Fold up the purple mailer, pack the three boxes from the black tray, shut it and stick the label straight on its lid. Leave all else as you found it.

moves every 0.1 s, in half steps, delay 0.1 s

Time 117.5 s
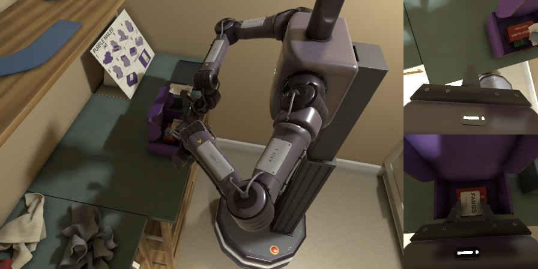C549 R484736466442581511518500598043e534661532 L484730411464591522552500586000e536651327

hold
hold
R474508505e508510503
R450520510e508510503
R463538510e503504500
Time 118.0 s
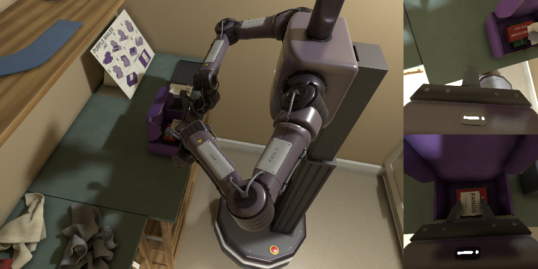C549 R480737467442581511519500598043e535662533 L484730411464591522552500586000e536651327

R486548505
R499542502
R503528502500500500512
R503512502
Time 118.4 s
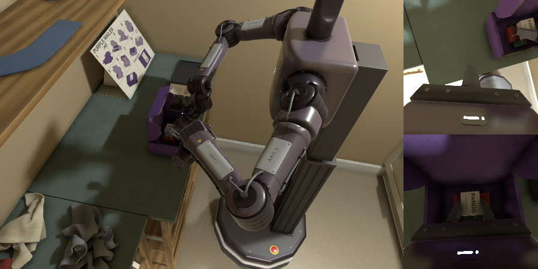C549 R476746468442581511519500598043e535663532 L484730411464591522552500586000e536651327

hold
hold
hold
hold
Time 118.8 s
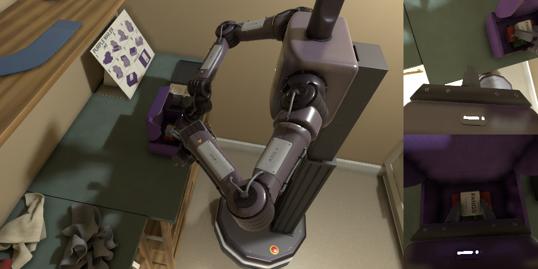C549 R476747468442581511519500598055e535664532 L484730411464591522552500586000e536651327

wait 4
R505500504
hold
hold
hold
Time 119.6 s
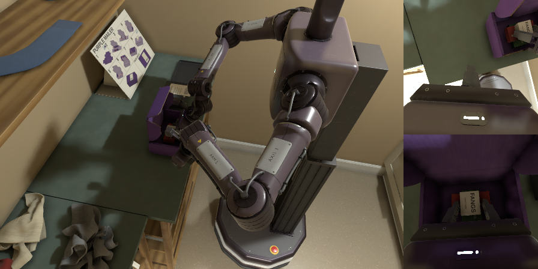C549 R477748468442581511519500598055e536663532 L484730411464591522552500586000e536651327

R518458503
R537422510500498500460e521510528
R554424538501488496460e537498560
R564446568500478490460e551470588
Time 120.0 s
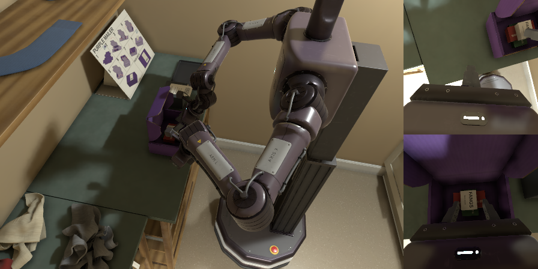C549 R483736471443582509515499599055e540664539 L484730411464591522552500586000e536651327

R552458594499468484500
R535462606502456481460
R511454598501446486462
R490444580498440493500
